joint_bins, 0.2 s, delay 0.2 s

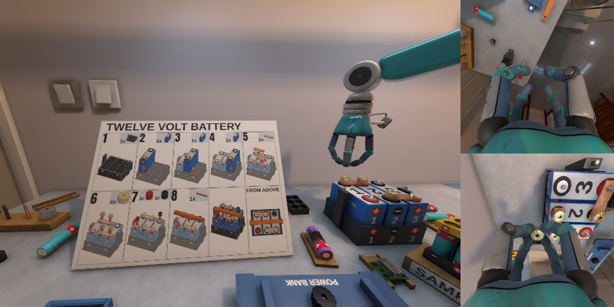R joints 76 89 -82 97 100 -77 -96, 439 -481 153, 0 -1 -100, -48 88 0, 16, tips 0 -14 122, 15 0 122, 0 15 122, -15 0 122. L joints 90 85 -64 126 -68 94 -66, 348 300 284, 0 0 -100, -62 -79 0, 31, tips 0 23 123, 23 0 123, 0 -22 123, -23 0 123. Torso joints 438. Base. Head -20 14. Camera 164 -32 281, 91 -33 -25, -34 -94 0

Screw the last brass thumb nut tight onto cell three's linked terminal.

119 151 130 151 130 135 64 2 128 128 128 128 128 128 128 128 128 128 128 128 128 128 128 128 128 128 128 64 128 128 128 128 128 128 128 128 128 128 128 128 128 128 128 128 128 128
